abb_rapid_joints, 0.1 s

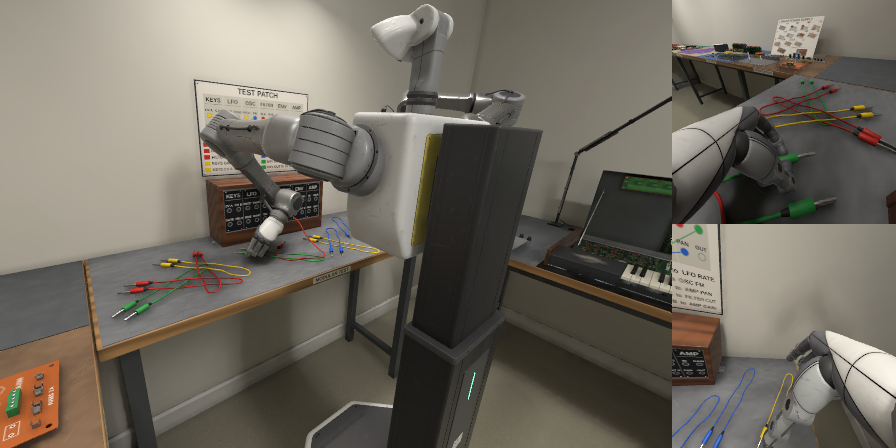R joints 129 108 -116 122 -98 64 -107, 504 -380 335, 12 23 -97, 88 -47 0, 73, tips 9 -10 133, 17 112 134, 7 47 80, -11 43 72. L joints 91 25 -117 82 -83 94 42, 531 183 16, 34 41 -84, 77 -64 0, 0, tips 18 -39 122, 20 -62 123, 7 -47 78, -11 -43 69. Torso joints 748. Base. Camera -349 582 451, 71 -63 -32, -65 -76 6
T_ROB_R: MoveAbsJ [129.1,108.2,-115.5,122.2,-97.7,64.4,-106.8], vmax, fine, tool0;
T_ROB_R: g_MoveTo 73.5;
T_ROB_R: Set_thumb [8.7,-10.1,133.0];
T_ROB_R: Set_index [16.8,112.3,133.9];
T_ROB_R: Set_middle [6.5,46.9,80.1];
T_ROB_R: Set_ring [-10.8,43.1,71.9];
T_ROB_L: MoveAbsJ [90.8,25.0,-117.3,81.9,-83.0,94.2,41.9], vmax, fine, tool0;
T_ROB_L: g_MoveTo 0.0;
T_ROB_L: Set_thumb [17.8,-39.0,121.7];
T_ROB_L: Set_index [20.3,-61.5,122.7];
T_ROB_L: Set_middle [7.2,-47.2,77.7];
T_ROB_L: Set_ring [-10.7,-43.4,69.0];
Set_torso [748.2];
Set_base [0.0,0.0,0.0];

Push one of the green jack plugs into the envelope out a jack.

T_ROB_R: MoveAbsJ [129.1,108.3,-115.5,122.3,-97.7,64.4,-106.8], vmax, fine, tool0;
T_ROB_R: g_MoveTo 73.7;
T_ROB_R: Set_thumb [8.8,-9.9,133.1];
T_ROB_R: Set_middle [6.5,46.8,80.0];
T_ROB_R: Set_ring [-10.7,43.0,71.8];
T_ROB_L: MoveAbsJ [93.3,25.4,-116.1,83.8,-81.5,96.1,41.5], vmax, fine, tool0;
T_ROB_L: Set_thumb [20.7,-65.4,108.9];
T_ROB_L: Set_index [24.3,-36.5,106.7];
T_ROB_L: Set_middle [7.1,-47.2,74.7];
T_ROB_L: Set_ring [-10.7,-43.4,66.0];
